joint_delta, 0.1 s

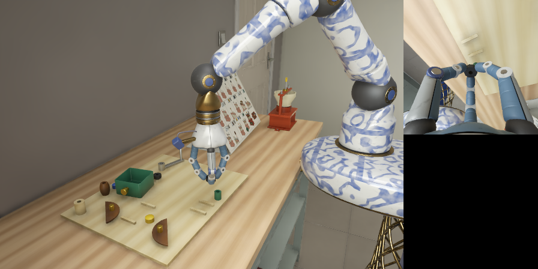R joints -54 37 -12 94 11 51 94, 399 360 99, -4 1 -100, 56 -83 -3, 20, tips 0 -18 146, 16 9 146, -17 9 146. Torso joints 582. Base. Camera 79 968 475, 46 -81 -35, -87 -49 -2

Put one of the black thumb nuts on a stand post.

R538441503557475501409485t500509496i489494494m512493494 B500500500
